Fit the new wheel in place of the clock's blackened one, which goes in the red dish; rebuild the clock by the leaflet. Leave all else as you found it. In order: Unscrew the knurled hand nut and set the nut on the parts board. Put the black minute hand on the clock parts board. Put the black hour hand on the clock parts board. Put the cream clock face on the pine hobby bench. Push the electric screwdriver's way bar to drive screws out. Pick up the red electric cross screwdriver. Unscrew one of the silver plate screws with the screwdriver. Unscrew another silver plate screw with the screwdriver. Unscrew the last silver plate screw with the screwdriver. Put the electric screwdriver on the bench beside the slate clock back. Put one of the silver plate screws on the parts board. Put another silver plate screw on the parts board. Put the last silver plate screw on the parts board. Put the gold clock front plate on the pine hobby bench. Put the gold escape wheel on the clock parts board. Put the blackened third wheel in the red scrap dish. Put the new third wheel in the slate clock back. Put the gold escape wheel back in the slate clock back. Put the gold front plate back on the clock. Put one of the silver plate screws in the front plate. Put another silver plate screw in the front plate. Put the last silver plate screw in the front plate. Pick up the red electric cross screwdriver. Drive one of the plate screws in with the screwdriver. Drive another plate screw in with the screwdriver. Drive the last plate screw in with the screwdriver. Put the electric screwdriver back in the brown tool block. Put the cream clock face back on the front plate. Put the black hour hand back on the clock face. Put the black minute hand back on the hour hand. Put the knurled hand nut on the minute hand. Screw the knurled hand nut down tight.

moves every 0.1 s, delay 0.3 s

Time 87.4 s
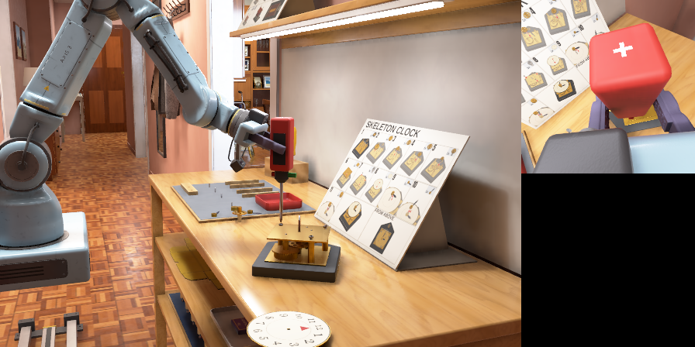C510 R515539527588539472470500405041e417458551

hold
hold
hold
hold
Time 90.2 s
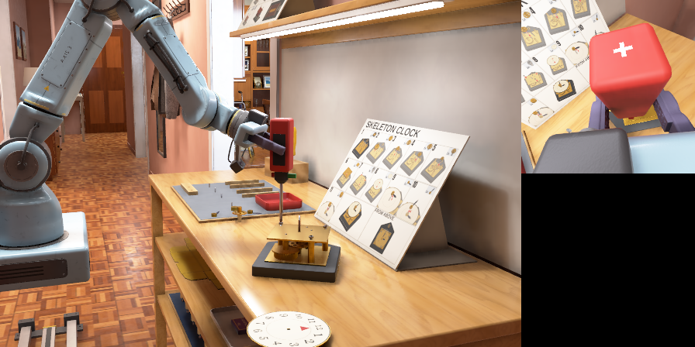C510 R514539527588538473470500404041e417458551

hold
hold
hold
hold
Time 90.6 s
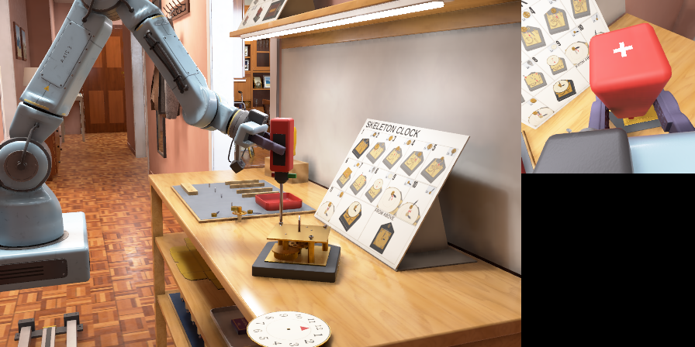C510 R514539527588539473470500405041e417458551

R500503500
hold
hold
hold
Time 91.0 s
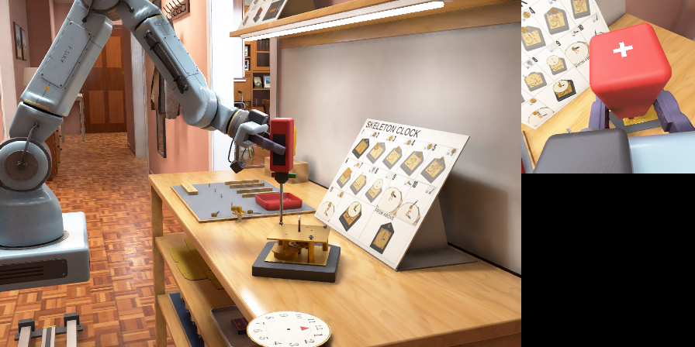C510 R514539527588538472470500405041e417458551

hold
hold
hold
hold
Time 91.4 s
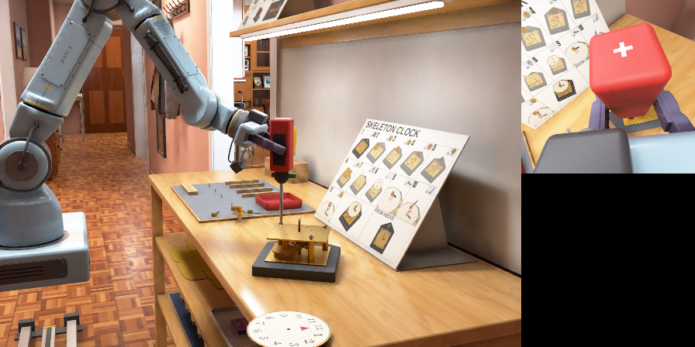C510 R514539527588538472470500405041e417458551

hold
hold
hold
hold
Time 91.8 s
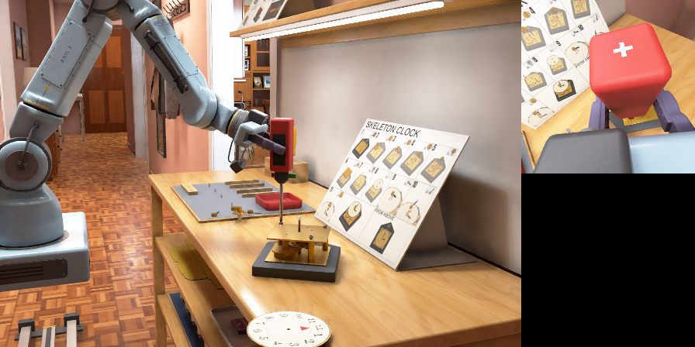C510 R514539527588538472470500405041e417458551

hold
hold
hold
hold
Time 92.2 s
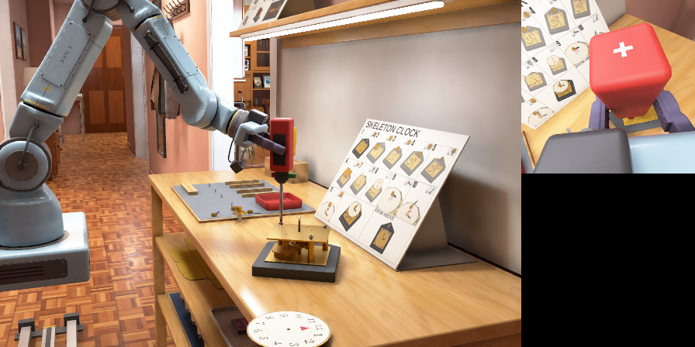C510 R514539527588538472470500405041e417458551

hold
hold
hold
hold
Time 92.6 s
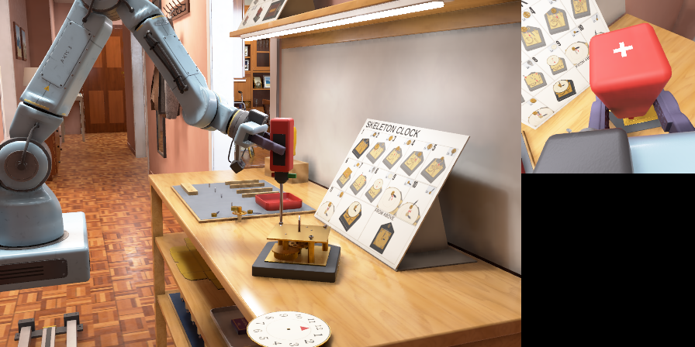C510 R514539527588538472470500405041e417458551

hold
hold
hold
hold
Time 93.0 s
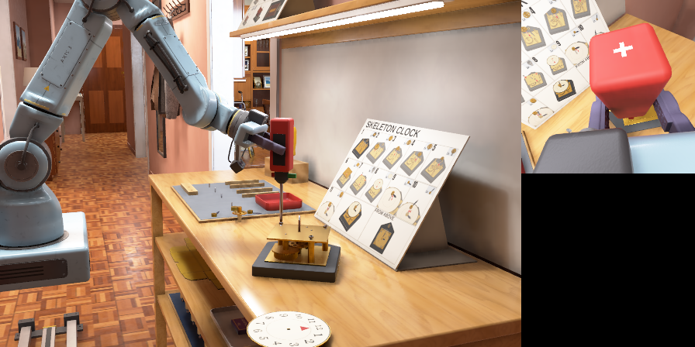C510 R514539527588538472470500405041e417458551

hold
hold
hold
hold
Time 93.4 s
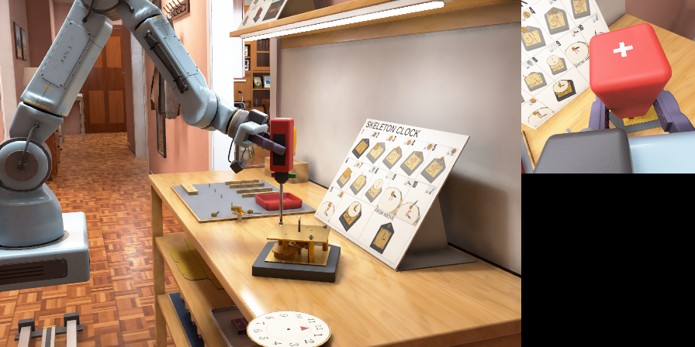C510 R514539527588538472470500405041e417458551

hold
hold
hold
hold
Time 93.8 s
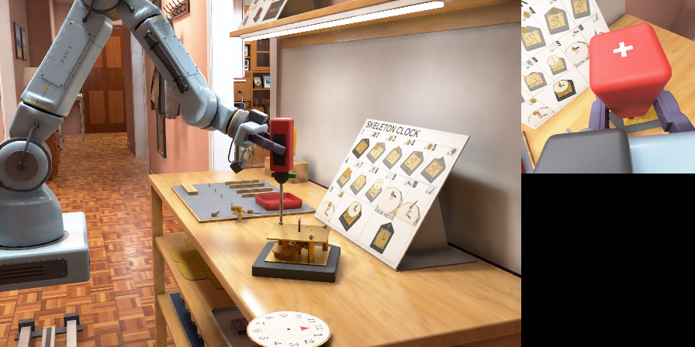C510 R514539527588538472470500405041e417458551

hold
hold
hold
hold
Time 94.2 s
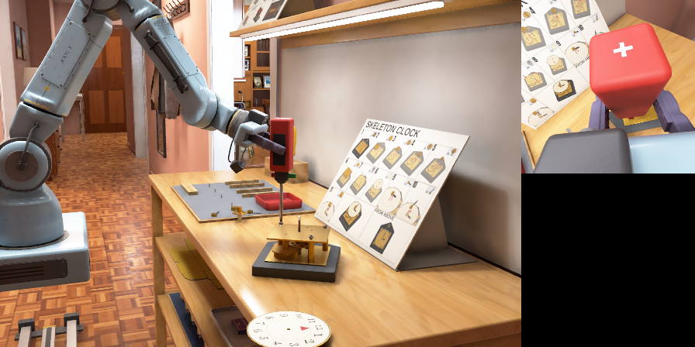C510 R514539527588538472470500405041e417458551

hold
hold
hold
hold
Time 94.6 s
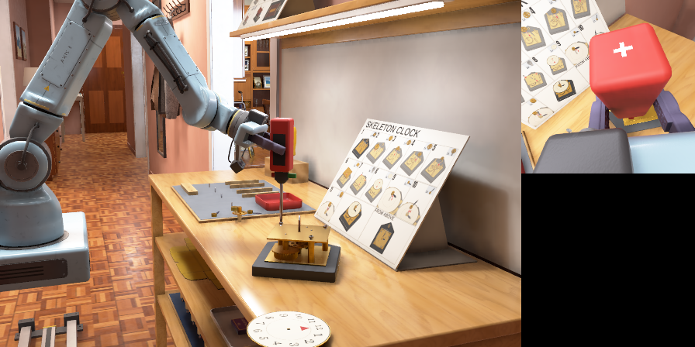C510 R514539527588538472470500405041e417458551

hold
hold
hold
hold
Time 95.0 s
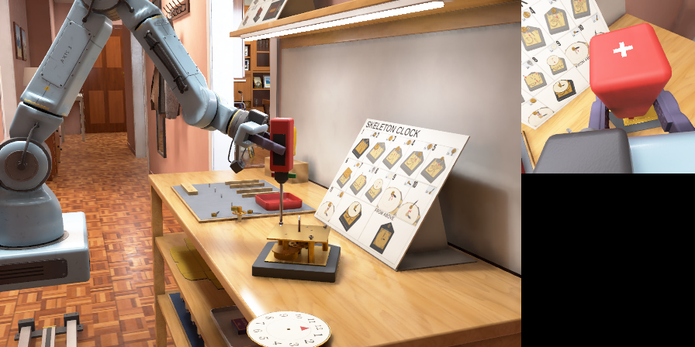C510 R514539527588538472470500405041e417458551

hold
hold
hold
R500502499
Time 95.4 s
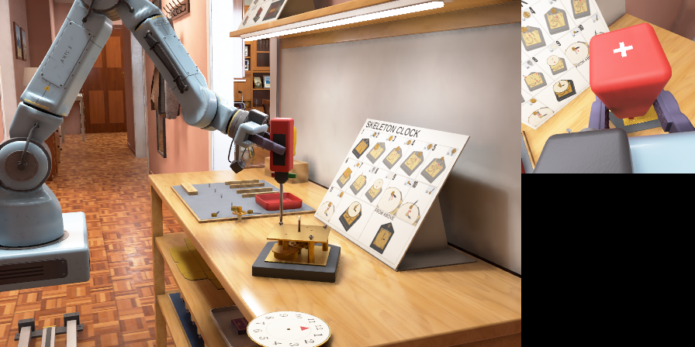C510 R514539527588538472470500405041e417458551

R500494499
R500485500
R500478504501498500500
R499482508502497501500
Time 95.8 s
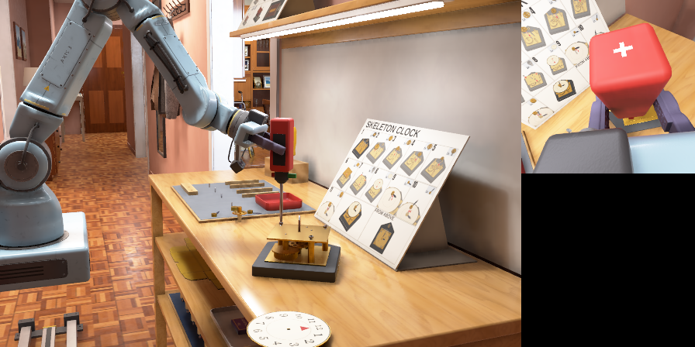C510 R514539527588539472470500405041e417458551

R499498513503495507500
R498516518503493513500
R498527520502491519500
R497530521501489523500
